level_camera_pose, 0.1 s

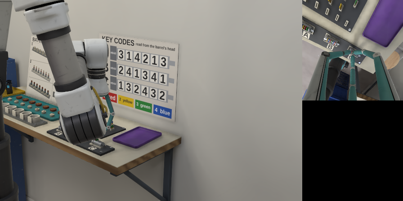R -173 477 1178, 0 100 0, 77 0 -64, 11, tips 0 -13 199, 9 6 199, -10 6 199. Camera 524, 1 28 96, 100 -3 0
R457619544500600500577500436011t500500500i500500500m500500500

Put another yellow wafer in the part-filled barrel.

R455618553500600500577500436015t500499500i503501500m497501500
